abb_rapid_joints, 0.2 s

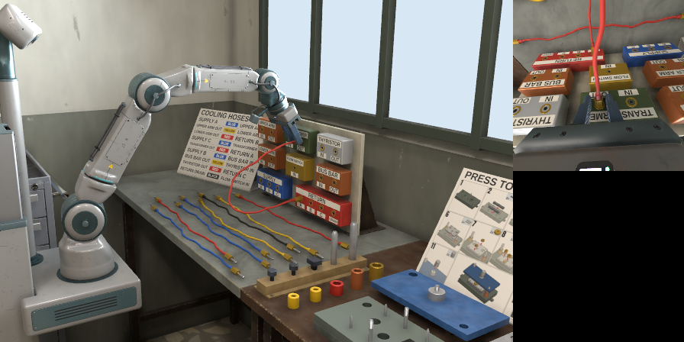R joints 11 25 8 69 -1 55 -5, 721 -52 265, 53 1 -85, -1 100 0, 26. Torso joints 379. Base. Camera -266 -1459 611, 50 83 -25, 86 -51 0
MoveAbsJ [10.7,25.0,7.8,68.6,-0.6,54.8,-4.7], vmax, fine, tool0;
g_MoveTo 26.4;
Set_torso [379.4];
Set_base [0.0,0.0,0.0];

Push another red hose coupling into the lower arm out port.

MoveAbsJ [11.2,23.0,7.9,70.1,-0.2,55.4,-5.0], vmax, fine, tool0;
